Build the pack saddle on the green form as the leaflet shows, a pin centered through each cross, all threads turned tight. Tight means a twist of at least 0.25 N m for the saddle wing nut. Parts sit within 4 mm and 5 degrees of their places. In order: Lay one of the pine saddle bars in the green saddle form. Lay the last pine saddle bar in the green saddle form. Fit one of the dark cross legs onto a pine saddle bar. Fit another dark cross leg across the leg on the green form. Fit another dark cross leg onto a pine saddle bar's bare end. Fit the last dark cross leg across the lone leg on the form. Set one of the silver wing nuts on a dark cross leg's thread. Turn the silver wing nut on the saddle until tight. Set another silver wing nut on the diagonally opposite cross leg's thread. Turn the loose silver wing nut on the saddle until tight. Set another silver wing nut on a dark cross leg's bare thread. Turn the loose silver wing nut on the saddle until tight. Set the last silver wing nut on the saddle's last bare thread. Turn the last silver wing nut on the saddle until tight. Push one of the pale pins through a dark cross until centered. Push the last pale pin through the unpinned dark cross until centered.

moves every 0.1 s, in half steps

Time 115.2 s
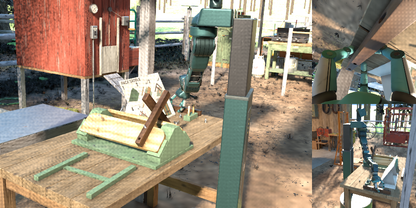C514 R539661851469593521443500418051t500466653i529517651m471517653e550602759

Rt500512500i491495501m511494500
Rt500512500i491495501m511493500
Rt500498499i496497500m506497499
Ri501501500m508496499
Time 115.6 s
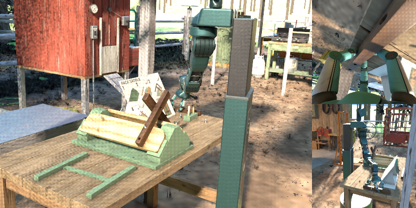C514 R539661851469593521443500418031t500475654i520512654m480511654e550602759

Rt500510496i493496496m509495495
Rt500521493i484491492m516491491
Rt500528489i475485485m522487485
Rt500529487i476485485m524485484
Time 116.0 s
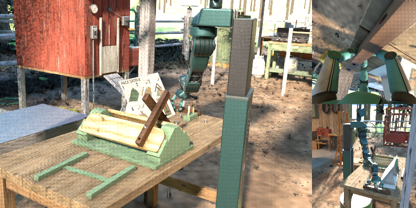C514 R539662851469593521443500418025t500474653i517510651m485509652e550602758

Rt500528487i479487486m520487486
Ri482488488m518488488
Ri484488489m516488489
Rt500530486i484488489m516488489
R500500500i485487489m515487489
R500494500i485487489m515487489e500492500
